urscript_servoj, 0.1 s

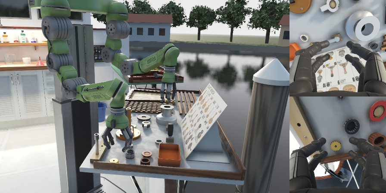R joints -1 -1 39 69 130 134 107, 512 -188 70, 0 0 -100, 91 41 0, 52, tips 18 -34 146, 18 34 146, -18 34 146, -18 -34 146. L joints 4 -21 76 62 106 163 28, 468 226 190, 0 0 -100, -28 96 0, 38, tips 18 27 147, 18 -27 147, -18 -27 146, -18 27 146. Torso joints 847. Base. Camera 1178 -772 549, -64 72 -28, 74 67 2
servoj([-0.0188, -0.0209, 0.6723, 1.1976, 2.2748, 2.3450, 1.8717]) # right
rq_move(151) # right
set_thumb([0.018, -0.034, 0.146]) # right
set_index([0.018, 0.034, 0.146]) # right
set_middle([-0.018, 0.034, 0.146]) # right
set_ring([-0.018, -0.034, 0.146]) # right
servoj([0.0738, -0.3578, 1.3351, 1.0824, 1.8531, 2.8529, 0.4907]) # left
rq_move(179) # left
set_thumb([0.018, 0.027, 0.147]) # left
set_index([0.018, -0.027, 0.147]) # left
set_middle([-0.018, -0.027, 0.146]) # left
set_ring([-0.018, 0.027, 0.146]) # left
set_torso([0.847])
set_base([0.000, 0.000, 0.0000])

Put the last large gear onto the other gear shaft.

servoj([-0.0006, 0.0136, 0.5899, 1.2208, 2.3045, 2.3015, 2.1359]) # right
rq_move(149) # right
rq_move(178) # left
set_thumb([0.018, 0.027, 0.146]) # left
set_index([0.018, -0.027, 0.146]) # left
